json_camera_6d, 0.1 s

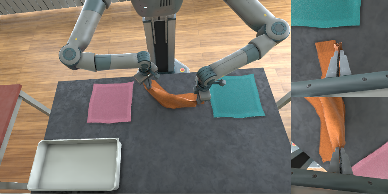R 20 -65 1136, 12 45 89, -78 60 -20, 4. L 305 23 1054, 12 45 88, 11 88 -47, 4. Base. Camera 1056, -12 -45 -89
{"right": {"position": [0.020, -0.065, 1.136], "rotation": [0.620, 0.663, -0.418, -0.775, 0.599, -0.200], "gripper": 0.004}, "left": {"position": [0.305, 0.023, 1.054], "rotation": [0.987, -0.152, -0.058, 0.108, 0.877, -0.467], "gripper": 0.004}, "base": [0.000, 0.000, 0.000]}

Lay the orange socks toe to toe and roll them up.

{"right": {"position": [0.025, -0.081, 1.183], "rotation": [0.622, 0.663, -0.417, -0.774, 0.601, -0.199], "gripper": 0.002}, "left": {"position": [0.310, 0.006, 1.101], "rotation": [0.987, -0.152, -0.056, 0.109, 0.878, -0.465], "gripper": 0.002}, "base": [0.000, 0.000, 0.000]}
